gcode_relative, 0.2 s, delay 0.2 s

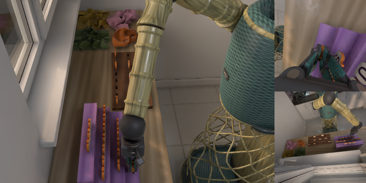R 624 288 77, 0 0 -100, 100 -3 0, 7. Camera 669 877 1026, -7 -72 -69, -100 9 1

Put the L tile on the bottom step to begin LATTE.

G91 G1 X-0.7 Y-1.1 Z-3.2 A0.0 B0.0 C0.0 S0.5
